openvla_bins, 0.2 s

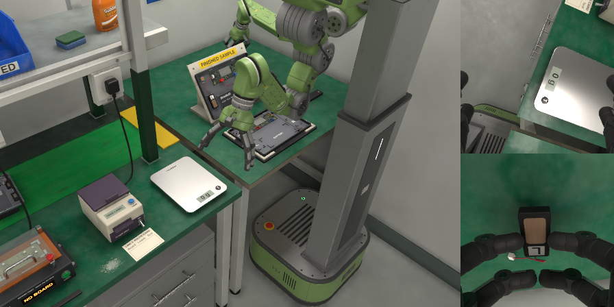R 21 -504 2005, -20 51 84, -87 30 -39, 19, tips 18 -19 131, 18 17 131, -18 9 128, -18 -8 128. L -11 3 1185, -28 88 39, -89 -38 24, 126, tips 18 74 147, 18 -74 147, -18 -74 147, -18 74 147. Base. Camera 1746, 3 -76 -65

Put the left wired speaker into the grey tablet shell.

134 106 103 128 128 128 9 128 128 128 128 130 129 128 129 129 128 127 129 128 128 128 128 128 128 255 128 128 128 128 128 128 128 128 128 128 128 128 128 128 128
